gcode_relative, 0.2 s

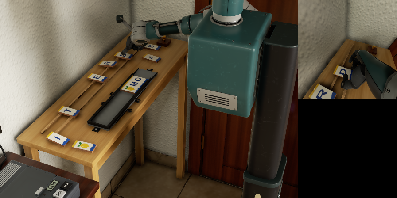R 612 -558 39, 54 2 -84, 3 -100 0, 27, tips 16 18 106, 16 77 107, 6 43 74, -10 40 66, -21 39 60. Base. Camera -217 1095 1082, 33 -75 -58, -92 -39 -2

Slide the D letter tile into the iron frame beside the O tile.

G91 G1 X2.3 Y0.6 Z-3.6 A-0.2 B1.0 C0.0 S27.4
